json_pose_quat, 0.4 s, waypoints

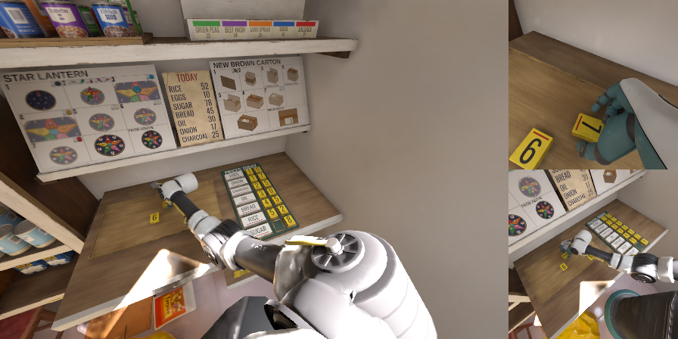R 703 -136 32, 15 45 -88, 96 -28 2, 31, tips 15 15 124, 15 78 125, 7 43 74, -10 40 66, -22 40 59. Base. Head -45 40. Camera 53 -63 660, 54 -54 -65, -71 -71 0
{"arm": {"position": [0.703, -0.136, 0.032], "rotation": [0.136, -0.774, -0.585, -0.200], "gripper": 0.031, "thumb": [0.015, 0.015, 0.124], "index": [0.015, 0.078, 0.125], "middle": [0.007, 0.043, 0.074], "ring": [-0.010, 0.040, 0.066], "little": [-0.022, 0.040, 0.059]}, "base": [0.000, 0.000, 0.000], "head": [-0.785, 0.699]}

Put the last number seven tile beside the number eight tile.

{"arm": {"position": [0.702, -0.137, 0.024], "thumb": [0.015, 0.016, 0.124], "little": [-0.021, 0.040, 0.058]}}
